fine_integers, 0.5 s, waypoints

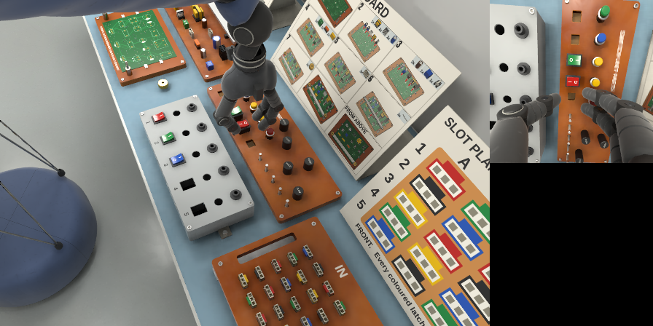R 706 -562 73, 0 1 -100, 99 -12 0, 36, tips 0 -30 176, 15 29 178, -15 29 178. Base. Camera 393 -1055 779, 30 48 -83, 85 -52 1
70582,-56229,7296,-23473,-20784,-142,3605,0,-2999,17647,1517,2851,17771,-1517,2861,17808,0,0,0

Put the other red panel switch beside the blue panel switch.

70943,-53667,6486,-23616,-20729,-77,3602,0,-2936,17726,1517,2858,17764,-1517,2904,17812,2,1,4
